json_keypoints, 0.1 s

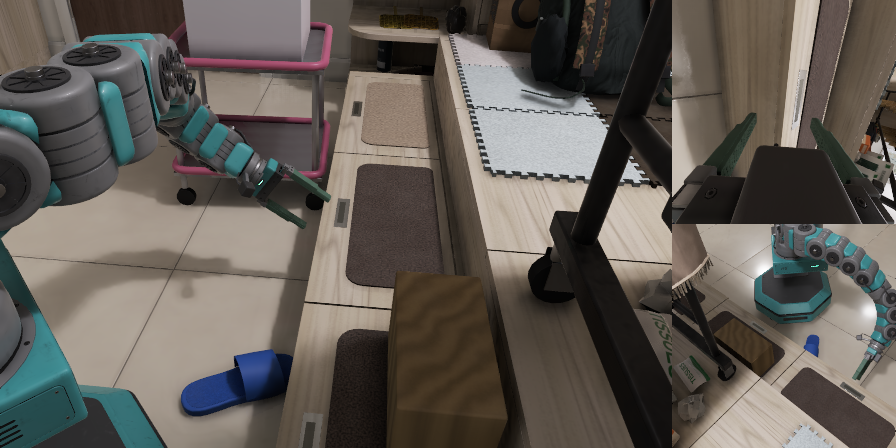R 705 225 203, 58 -57 -57, 41 -40 82, 80. Camera 122 -523 853, 53 61 -59, 77 -64 3
{"arm": {"points": [635.2, 294.3, 272.5, 684.7, 245.7, 162.6, 725.5, 205.2, 244.4]}}

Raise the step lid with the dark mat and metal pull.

{"arm": {"points": [657.8, 287.4, 269.0, 706.7, 238.2, 159.1, 747.3, 197.4, 240.9]}}
